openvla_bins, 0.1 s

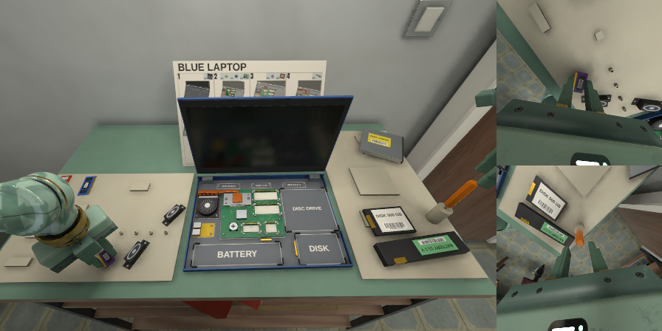R 469 18 428, 1 68 73, 54 -62 57, 34. L -312 195 470, 0 68 73, 64 -57 52, 21. Base. Head -1 47. Camera 508, 0 -68 -73

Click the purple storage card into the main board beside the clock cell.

128 128 128 128 128 128 79 138 121 123 128 137 138 0 128 128 128 128 128
